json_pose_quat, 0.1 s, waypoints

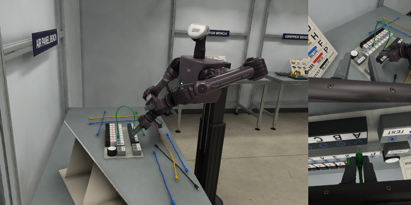R 484 36 87, 66 -14 -74, 21 98 0, 12. L 498 311 346, 44 -76 -47, -87 -50 0, 33. Base. Camera 947 1416 742, -37 -88 -30, -93 38 5
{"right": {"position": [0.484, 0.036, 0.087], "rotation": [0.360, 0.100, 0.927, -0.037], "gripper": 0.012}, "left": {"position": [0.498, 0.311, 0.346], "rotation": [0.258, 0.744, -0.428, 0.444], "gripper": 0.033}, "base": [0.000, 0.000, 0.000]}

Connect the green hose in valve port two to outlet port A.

{"right": {"position": [0.484, 0.036, 0.079], "rotation": [0.356, 0.096, 0.929, -0.037], "gripper": 0.000}, "left": {"rotation": [0.261, 0.746, -0.421, 0.445]}, "base": [0.000, 0.000, -0.001]}
